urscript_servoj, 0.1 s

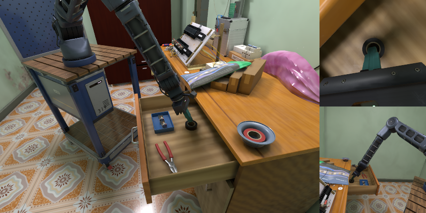R joints 16 61 22 105 43 -13 -69, 907 -38 47, 44 12 -89, 27 -96 0, 0. Camera 1168 -619 562, -50 65 -56, 82 57 -6
servoj([0.2757, 1.0606, 0.3887, 1.8363, 0.7483, -0.2285, -1.1984])
rq_move(255)

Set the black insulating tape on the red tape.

servoj([0.2758, 1.0978, 0.3922, 1.8098, 0.7315, -0.2394, -1.1943])
rq_move(250)
